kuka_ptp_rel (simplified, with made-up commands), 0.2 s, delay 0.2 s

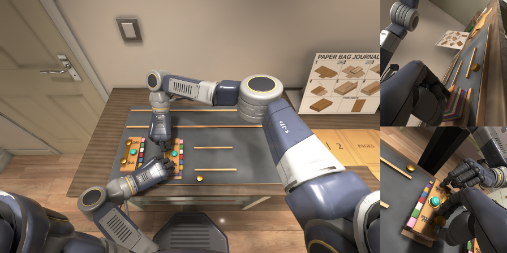R joints -12 84 -97 46 122 -99 -119, 402 87 957, 0 -1 -100, -100 4 0, 18, tips 15 31 124, 23 64 125, 7 64 125, -10 40 61, -21 40 55. L joints 72 -45 -22 127 58 -106 -118, 302 68 946, 53 -40 -74, -25 77 -59, 0, tips 21 -44 81, 17 -51 125, 6 -44 74, -10 -40 66, -22 -39 59. Torso joints 627. Base. Head 0 54. Camera 106 1 1478, 59 0 -81, 0 -100 0

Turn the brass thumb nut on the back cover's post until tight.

R: PTP_REL {A1 8.37, A2 0.42, A3 -1.52, A4 12.05, A5 -2.29, A6 15.64, A7 21.18}
R: GRIP(2.6)
L: PTP_REL {A1 -0.01, A2 0.01, A3 0.04, A4 -0.11, A5 0.00, A6 0.03, A7 -0.10}
